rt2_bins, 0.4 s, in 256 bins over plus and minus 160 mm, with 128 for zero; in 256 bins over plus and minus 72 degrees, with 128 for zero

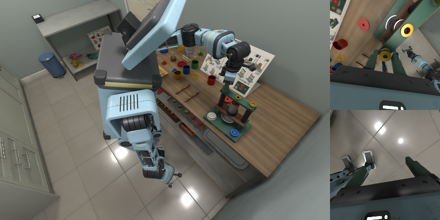R 118 -300 393, 0 0 -100, -2 -100 0, 110. L 499 -66 1106, 0 1 -100, -52 -85 0, 38. Base. Camera 142 -610 1716, 2 60 -80, 99 -14 -8

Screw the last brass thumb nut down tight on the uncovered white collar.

0 128 128 128 128 128 128 0 128 128 128 128 127 213 166 128 128 128
